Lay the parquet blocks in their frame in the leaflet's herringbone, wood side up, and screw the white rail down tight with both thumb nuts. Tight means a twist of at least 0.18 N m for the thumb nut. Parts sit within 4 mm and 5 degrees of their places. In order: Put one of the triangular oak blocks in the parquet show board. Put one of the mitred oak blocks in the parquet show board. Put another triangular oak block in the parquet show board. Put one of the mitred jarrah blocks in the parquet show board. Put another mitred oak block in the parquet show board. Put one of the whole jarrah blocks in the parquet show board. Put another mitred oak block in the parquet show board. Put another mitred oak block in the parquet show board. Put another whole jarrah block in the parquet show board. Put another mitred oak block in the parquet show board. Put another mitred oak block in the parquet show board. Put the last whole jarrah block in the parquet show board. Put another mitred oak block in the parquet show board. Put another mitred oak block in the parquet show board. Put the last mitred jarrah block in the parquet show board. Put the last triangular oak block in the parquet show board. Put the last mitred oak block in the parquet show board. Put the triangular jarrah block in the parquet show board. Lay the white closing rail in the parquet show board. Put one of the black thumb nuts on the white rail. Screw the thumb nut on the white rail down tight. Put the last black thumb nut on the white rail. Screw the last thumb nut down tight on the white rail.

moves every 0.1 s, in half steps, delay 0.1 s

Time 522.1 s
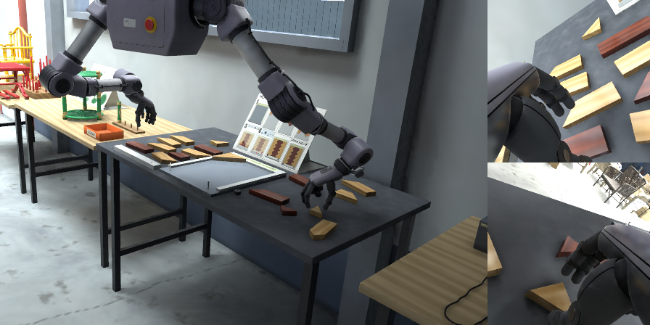C519 R574653596493600500400493497043t515518624i523577625m505576625r489540567l473537560e538566577 L404625732500600500446500416060t515491624i524416625m505416625r486415622l464415610e344572645

R500514500t500505500i500498500m500497499r500500499l500501499
Rt500501500i500499500m500498500l500501500
R500502500t500503500i500496500m500495500
Rt500505500i499493500m500493500
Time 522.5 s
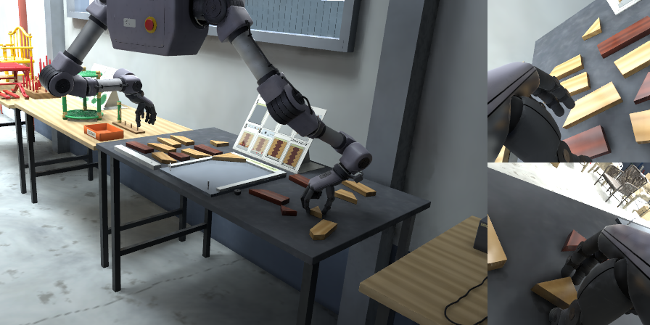C519 R574656596493600500400493497038t515521624i523575625m505573625r489540566l473538559e538567579 L404625732500600500446500416060t515491624i524416625m505416625r486415622l464415610e344572645

Rt500509500i499491500m500495500
Rt500504500i500495500m500495500
Rm500496500
Rt501505499i500497499m500498499l500500499
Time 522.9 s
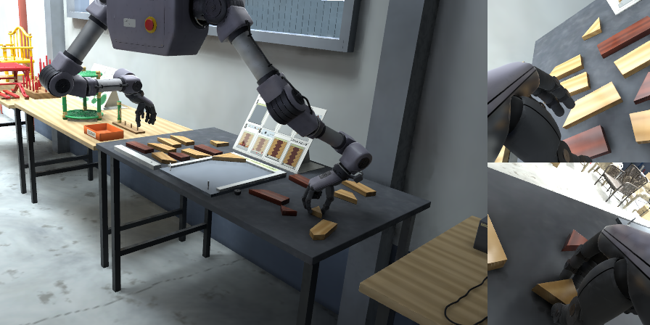C519 R574656596493600500400493497026t515525624i522568625m505566625r489540566l473538560e537567579 L404625732500600500446500416060t515491624i524416625m505416625r486415622l464415610e344571645

Rt501513497i500494499m500496498r500500497l500500497
hold
Rt501513496i499493498m500494498r500500497l500500498
R500490500t501512497r500500497l500500498
